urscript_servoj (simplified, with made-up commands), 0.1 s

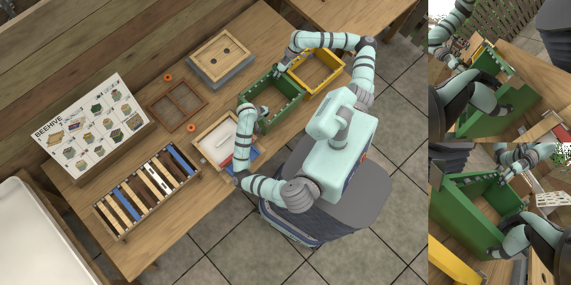R joints 31 81 -17 112 131 -78 -26, 444 -295 127, 0 0 -100, 22 97 0, 38, tips 12 14 104, 18 64 105, 3 65 105. L joints 56 12 -30 108 108 -124 13, 404 -49 127, 0 0 -100, 23 97 0, 38, tips 13 -14 104, 18 -65 105, 4 -65 105. Torso joints 156. Base. Camera 183 637 1740, 19 -27 -94, -83 -56 -1
right: servoj([0.5368, 1.4135, -0.2887, 1.9577, 2.2848, -1.3697, -0.4622])
right: rq_move(135)
right: set_thumb([0.012, 0.014, 0.104])
right: set_index([0.018, 0.064, 0.105])
right: set_middle([0.003, 0.065, 0.105])
left: servoj([0.9774, 0.2115, -0.5192, 1.8861, 1.8768, -2.1587, 0.2339])
left: rq_move(135)
left: set_thumb([0.013, -0.014, 0.104])
left: set_index([0.018, -0.065, 0.105])
left: set_middle([0.004, -0.065, 0.105])
set_torso([0.156])
set_base([0.000, 0.000, 0.0000])

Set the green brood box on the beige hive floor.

right: servoj([0.5284, 1.4027, -0.2936, 1.9559, 2.2680, -1.3632, -0.4696])
right: rq_move(134)
right: set_middle([0.003, 0.064, 0.105])
left: servoj([0.9731, 0.2283, -0.5403, 1.8848, 1.8558, -2.1172, 0.2073])
left: set_thumb([0.013, -0.014, 0.105])
set_base([0.000, 0.000, -0.0001])
